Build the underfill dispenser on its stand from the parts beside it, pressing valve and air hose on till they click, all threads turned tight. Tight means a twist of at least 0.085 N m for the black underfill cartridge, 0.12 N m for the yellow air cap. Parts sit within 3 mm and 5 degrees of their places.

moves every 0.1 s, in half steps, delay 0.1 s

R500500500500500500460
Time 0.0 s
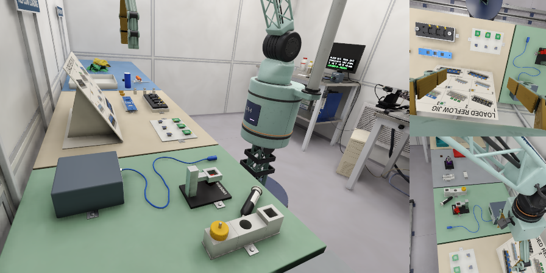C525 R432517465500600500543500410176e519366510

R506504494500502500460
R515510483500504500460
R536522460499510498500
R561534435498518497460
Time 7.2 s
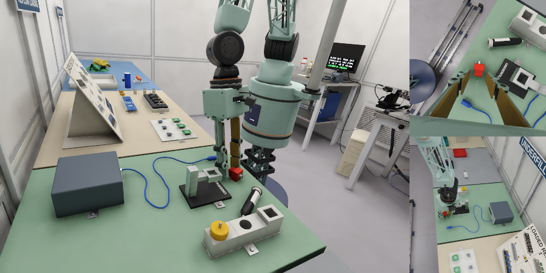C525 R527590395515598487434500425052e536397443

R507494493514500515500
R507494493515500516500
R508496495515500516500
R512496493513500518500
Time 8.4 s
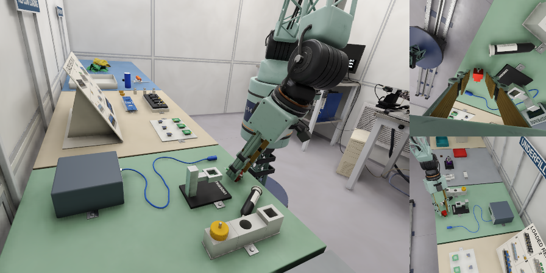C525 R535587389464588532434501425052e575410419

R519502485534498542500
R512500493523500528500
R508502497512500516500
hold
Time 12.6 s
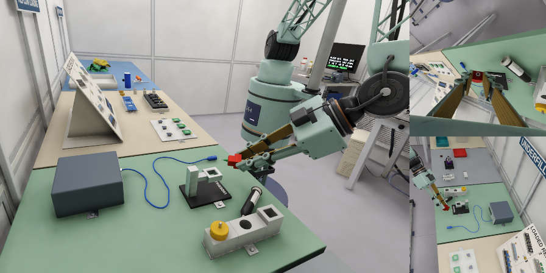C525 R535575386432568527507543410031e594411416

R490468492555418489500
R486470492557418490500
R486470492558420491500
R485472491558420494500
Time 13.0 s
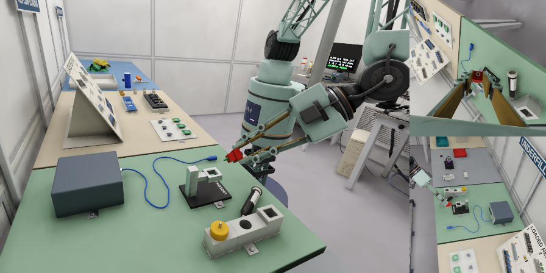C525 R533569384426566512555569453031e596403422

R485472491559420496500
R483474492558420499500
R482474490559420500500
R481476488559420503500
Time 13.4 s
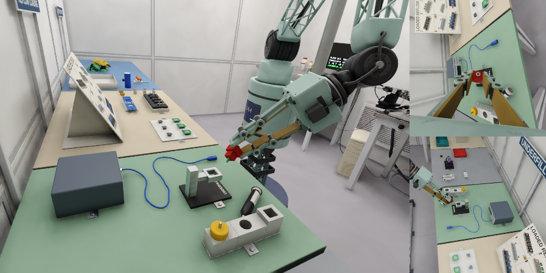C525 R530563382425567496565573521031e593396428

R477476486558420506500
R474478486558420509500
R471478485559420510500
R469482482558420513500
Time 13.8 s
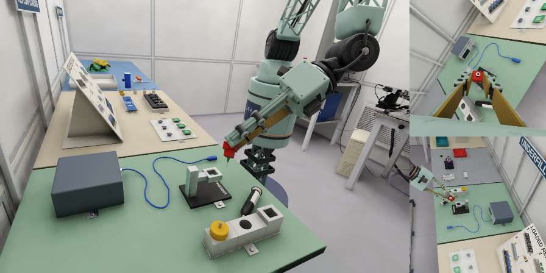C525 R525559379429568483531553579031e587389435

R465488482557422516500
R463502479556422517500
R464514480550428516500
R474532486536448512500
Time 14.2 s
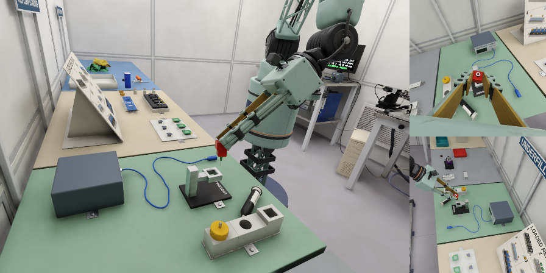C525 R517558375434570473476515596031e578387438

R489544493521468508500
R498542497509486504500
R500528500
R501512502500500500500
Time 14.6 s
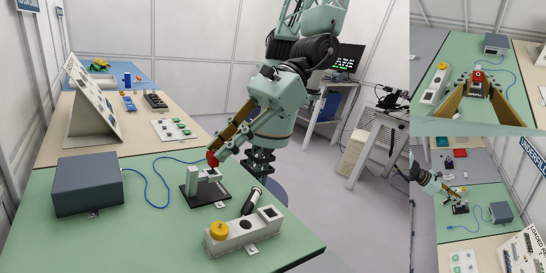C525 R515565374436571470457500590031e575393433

R500504500
hold
hold
hold
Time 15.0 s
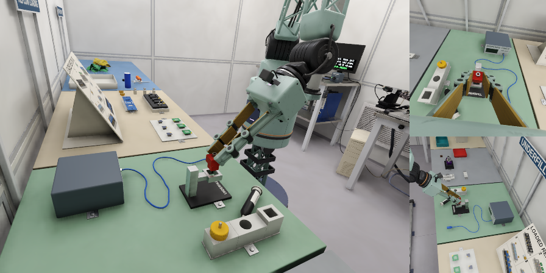C525 R515566374437571470457500590031e575393433

hold
hold
hold
hold
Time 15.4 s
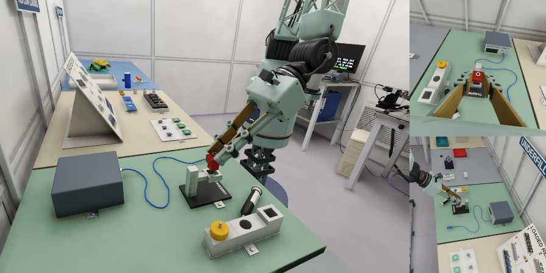C525 R515566374437571470457500590031e575393433

R498504501
R498508501
R498514501
R498518501
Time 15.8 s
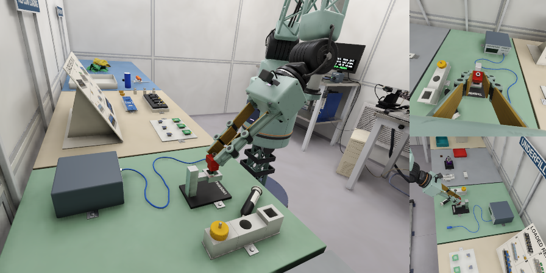C525 R515567374437571469457501590031e575394432

R498526501
R498530501
R498536501
R497542499
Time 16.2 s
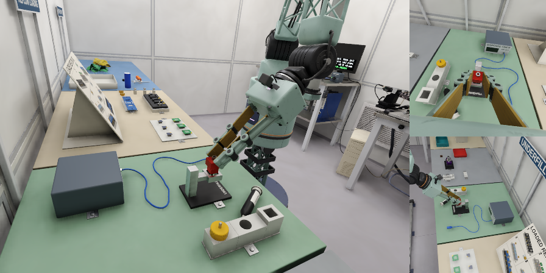C525 R515570374436570469457501590031e575397429

R497538499
R496534500
R496530500
hold
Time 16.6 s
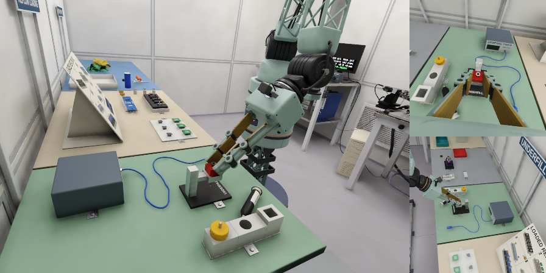C525 R515574374436570469457500590031e574400426

R497518502
R497510502
R497502502
R498498501
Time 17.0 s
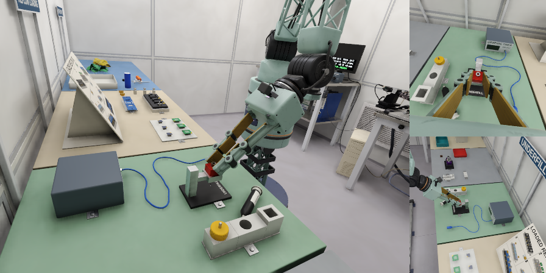C525 R515574374436570469457500590031e574399427

R498496501
R498496501
hold
hold
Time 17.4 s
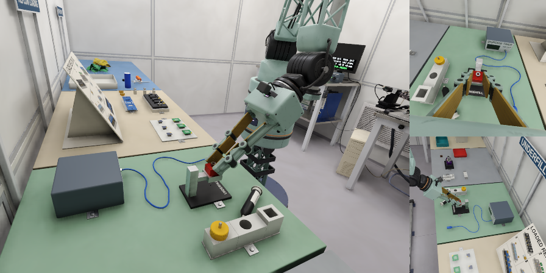C525 R515573374437571469457500590031e574399428

R498496501500500500513
hold
hold
hold
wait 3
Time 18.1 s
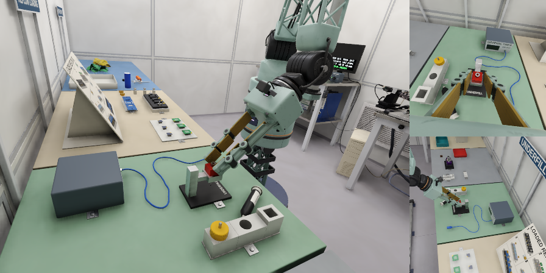C525 R515573374437571469457500590044e574398428

hold
R503496501
R507488503
R519468504502496499495
R537446503504488500500
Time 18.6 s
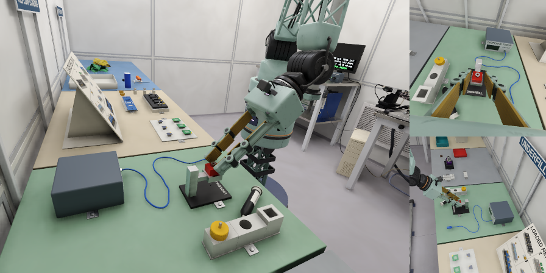C525 R516571375437571469457500590044e575396430

R561454492508472502500
R581492470512450504500
R585538458513438506500
R576560456511434507500
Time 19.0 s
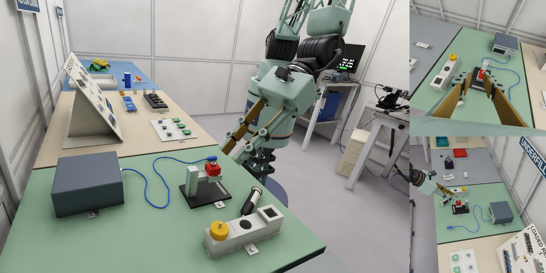C525 R529566371444572459436493576039e581391433

R560564467508444505500
R540558477504460502500
R523542488503476501500
R510526494500486500500
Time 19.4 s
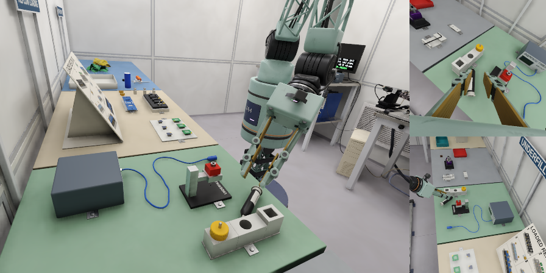C525 R540577365456572447415486551039e579400426

R501514497
hold
hold
hold
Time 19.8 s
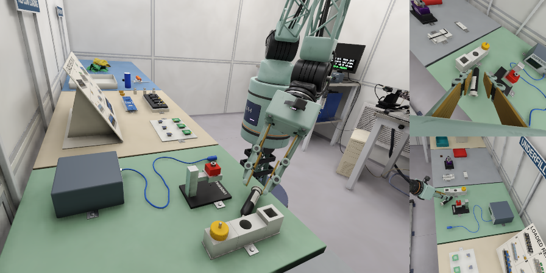C525 R540580364458572445413486547039e578401425

R499510498
R497522495
R494538490
R491546486
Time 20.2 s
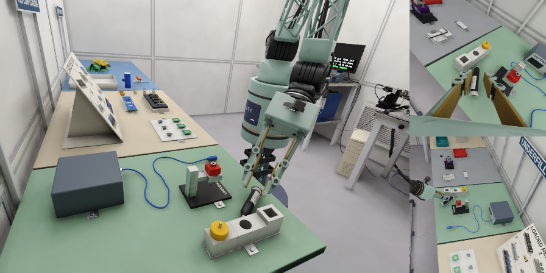C525 R540583364459572445413486547039e577405422

R493538488
R496524493
R499508498
hold
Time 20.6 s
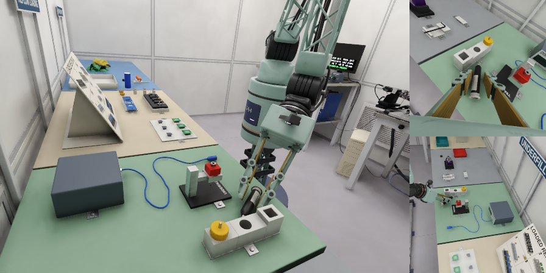C525 R539589362458572445413486547039e575411418

hold
R501500502500500500481
hold
hold
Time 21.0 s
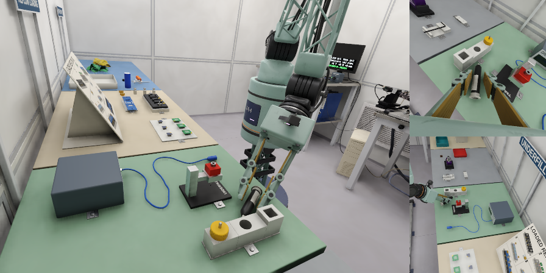C525 R539590362458572445413486547037e575411418

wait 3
R500500500500500500495
hold
hold
R500486500
R499468498502502506500
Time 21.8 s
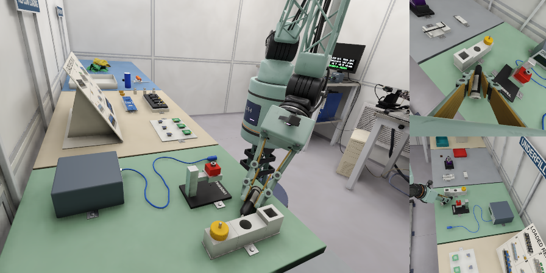C525 R539590362458572445413486547024e576410418

R497452499505506518500
R493442500507510533500
R489444502511516543500
R486450504512522545500
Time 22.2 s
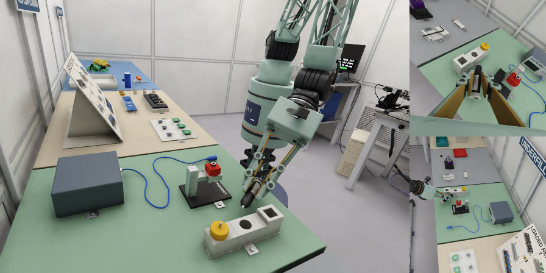C525 R538580362447567449417472549024e586406420

R486458504514526541500
R484460505516528537500
R484464505518532531500
R483466506519536526500
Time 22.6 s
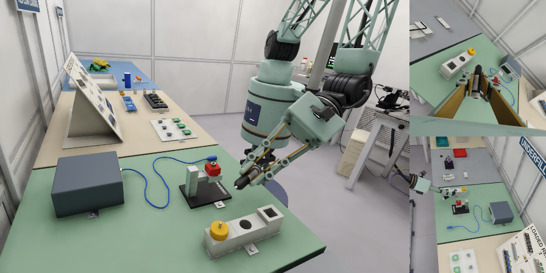C525 R534571363424556466436448557024e599409417

R481468507519542519500
R479470508519546512500
R479474508520548502500
R479476508518550491500
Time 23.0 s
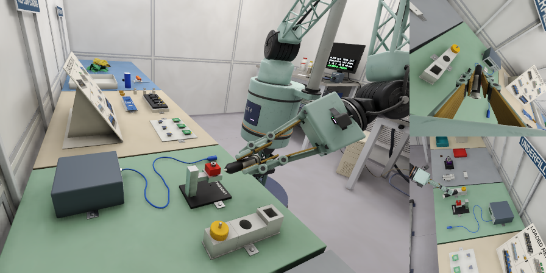C525 R530564364413550498461434564024e601415414

R478478509516550480500
R475478509513552468500
R472478508511552458500
R472480508509550447500
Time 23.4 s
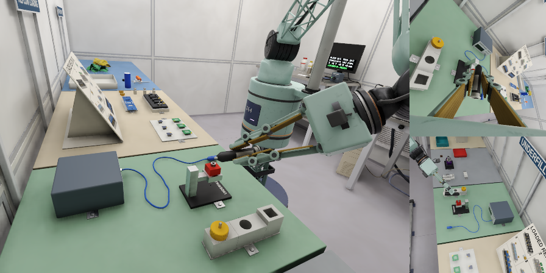C525 R526560366429561534473432568024e587416413

R470482509506546439500
R469482508500544433500
R468484509496540429500
R468486509491536425500
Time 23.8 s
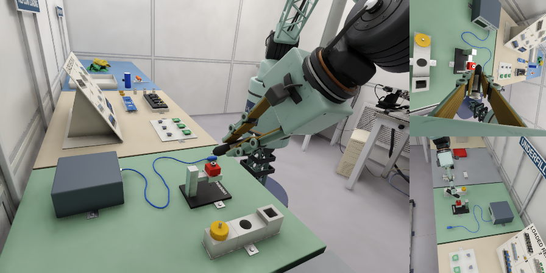C525 R521556368473581553469441575024e561417417

R466488510488532425500
R463490509481528425500
R459494510476528425500
R459500510474526429500
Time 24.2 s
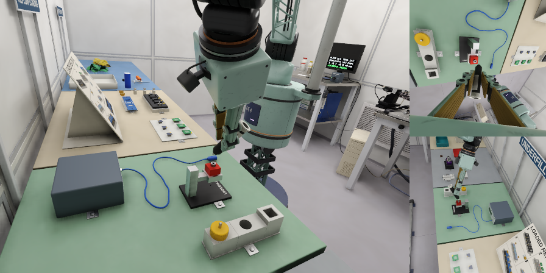C525 R515553369527586544461468586024e532422425

R460510509474524436500
R471516507478520450500
R484516505487512468500
R495512503495506484500
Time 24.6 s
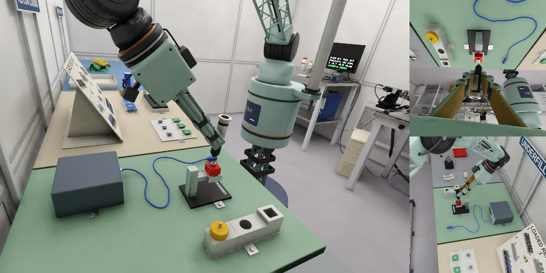C525 R508555371564573525467497594024e511431432

hold
hold
hold
R498500501
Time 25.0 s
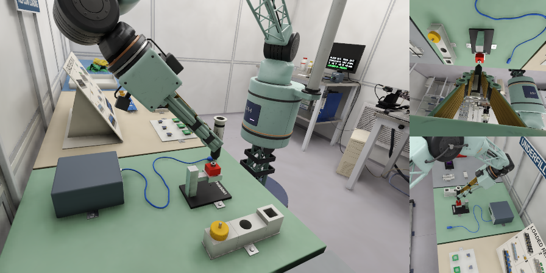C525 R508556371567570523468500595024e510433432

hold
R498500501
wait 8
R501504502497500499500
R501506502496500498500
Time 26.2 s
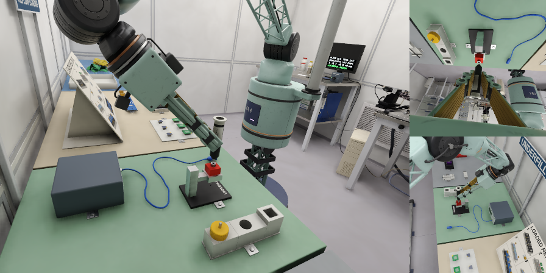C525 R507556371567571523468500595024e510432432

R500508500
R500510500499500498500
R500512500
R500510500
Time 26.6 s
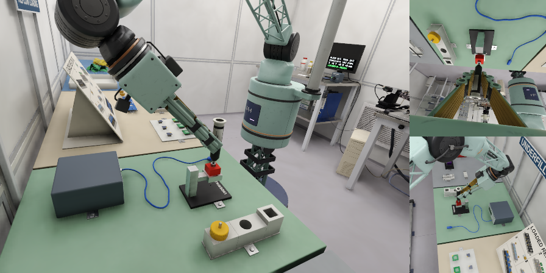C525 R508558371568570522468502595024e509434432

R500510500
hold
hold
hold
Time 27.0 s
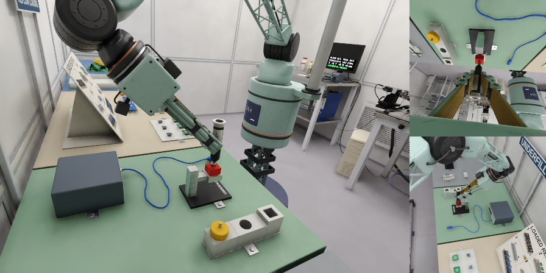C525 R508558371569569522468502595024e508435432

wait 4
R500502500
R500498500
R500496500
R499496498
R497502499
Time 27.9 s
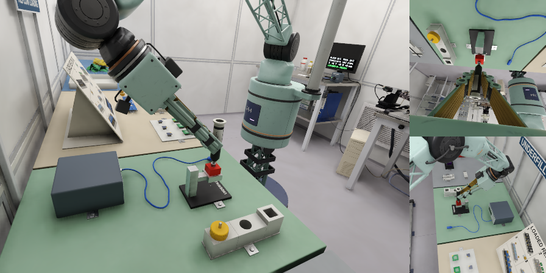C525 R508558371568570521468502595024e509433432

R500506500
R500508500
R500506500
hold
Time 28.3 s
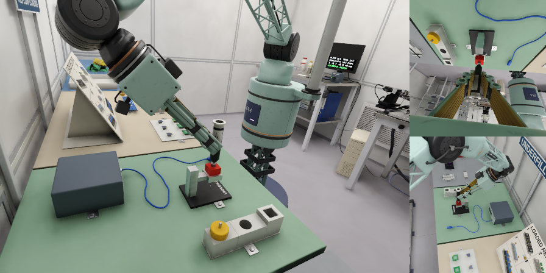C525 R507559371568570522468502595024e508434432

R500502500
hold
hold
R500502500500500500522
hold
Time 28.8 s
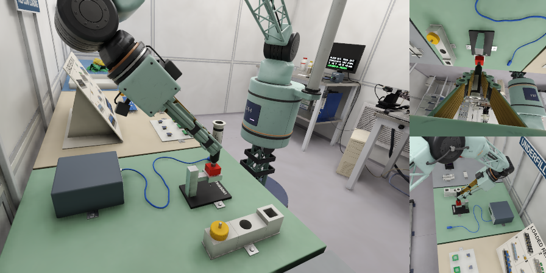C525 R507559371568570522468502595024e508434432

hold
hold
hold
hold
